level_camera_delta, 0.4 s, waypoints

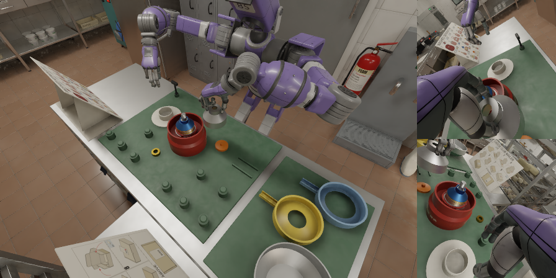R -244 511 771, -1 100 -2, -3 -2 -100, 46, tips 15 16 124, 24 77 126, 6 77 125, -10 40 66. L 5 502 566, -1 100 1, 90 1 -43, 39, tips 15 -19 124, 24 -73 125, 7 -74 125, -10 -43 56. Base. Camera 1585, -3 77 64, 100 4 0

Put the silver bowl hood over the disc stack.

R500501502501500499499t500500500i500500500m500499500r500500500 L416460510500481501485t501489498i499506499m500506499r500500500 B500500500
